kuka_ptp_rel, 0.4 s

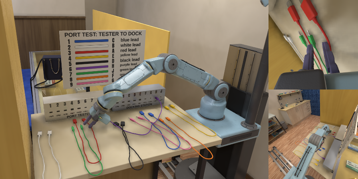R joints 1 58 11 59 -51 36 126, 847 14 29, 62 -16 -77, -75 17 -64, 19. Torso joints 428. Base. Camera 1057 973 599, -39 -84 -38, -91 41 5

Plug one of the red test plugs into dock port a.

PTP_REL {A1 3.67, A2 2.70, A3 9.02, A4 -7.24, A5 4.24, A6 18.05, A7 -24.39}
GRIP(22.0)
